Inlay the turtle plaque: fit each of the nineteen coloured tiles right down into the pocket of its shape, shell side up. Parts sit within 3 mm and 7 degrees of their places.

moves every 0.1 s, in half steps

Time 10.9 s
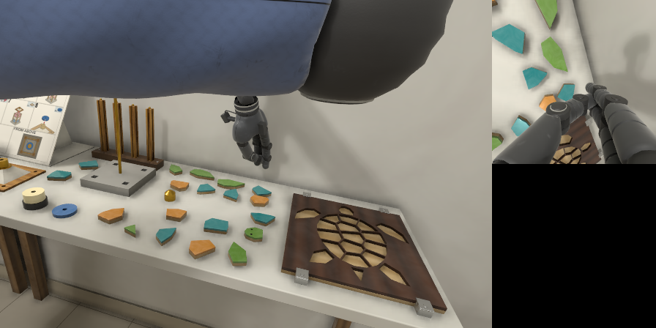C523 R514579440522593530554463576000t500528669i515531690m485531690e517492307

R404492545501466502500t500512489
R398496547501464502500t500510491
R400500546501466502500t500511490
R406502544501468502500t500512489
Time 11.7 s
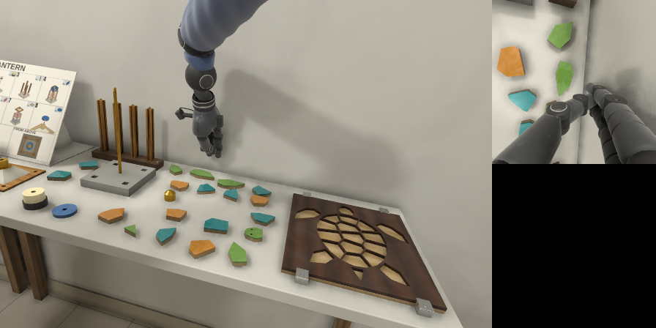C523 R481583456509593535522464590000t500528669i515531690m485531690e507468327

R494512501503496501500t500511491
Rt500512490
Rt500515487i500491498m500491498
R496496497t500511491
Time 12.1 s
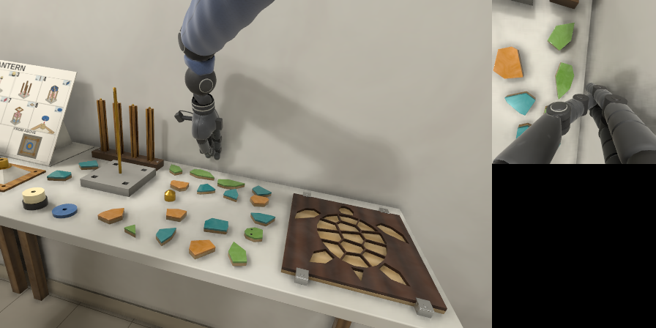C523 R481584457508593536521463590000t500529669i515531690m485531690e507469327

Rt500512490i500491499m500491499
Rt500509492
R493500499t500512489
R481506503t500514486
R475512503499498503500t500514488
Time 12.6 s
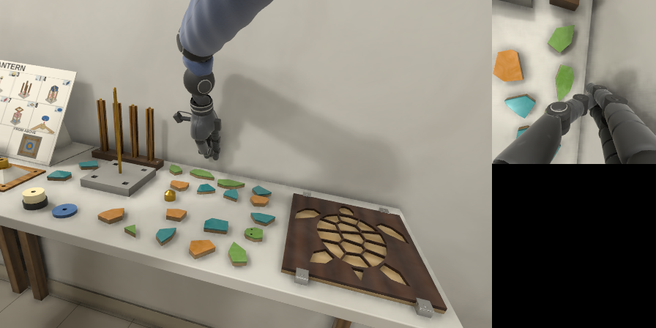C523 R479585457508593536521463590000t500529668i515532690m485532690e506468329

R475518503t500511490
R480524501500500500500t500512490
R487526500t500510491
R493524499t500512489
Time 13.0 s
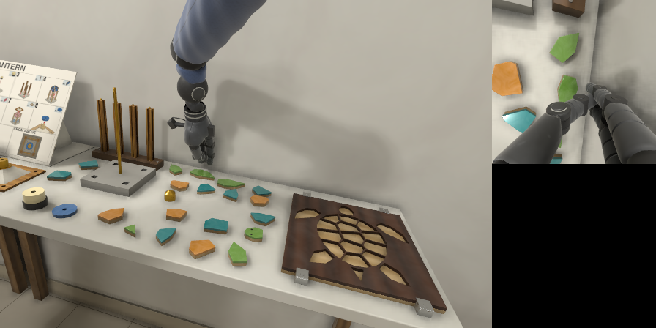C523 R476591458507593536521464591000t500528669i515531690m485531690e505468333

R497522499t500512490
R498518492t500510492
R497510484t500512491i500491498m500491498
R493500477t500510492
